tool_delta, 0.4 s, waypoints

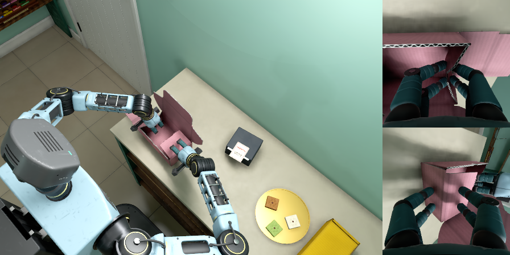R -42 1194 517, -40 70 59, -54 -70 46, 44, tips 18 -30 131, 19 30 132, -19 30 131, -19 -30 131. L -153 1227 653, 13 98 14, -65 -3 76, 0, tips 17 7 130, 19 -5 125, -19 0 126, -19 14 132. Base. Camera 1270, 0 89 46, 100 -1 0

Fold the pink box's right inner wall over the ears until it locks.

R500498506512500500497t500500500i500497499m500500500r500500500 L501501508501501501500t502479487i500518490m500522485r500462476 B500500500
